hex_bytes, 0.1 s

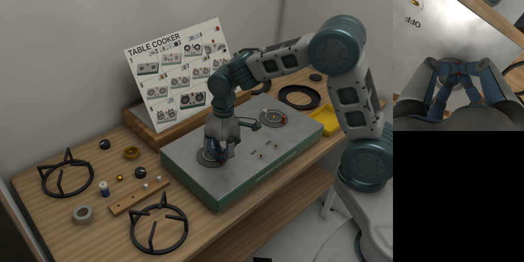R 62 717 750, 0 100 0, -91 0 -42, 5, tips 0 -12 155, 12 0 156, 0 12 156, -12 0 156. Base. Camera 832, -1 64 77, 100 2 0

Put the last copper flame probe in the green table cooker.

801800818800800800FFF80080D7ED800800800800800800800800800800800800
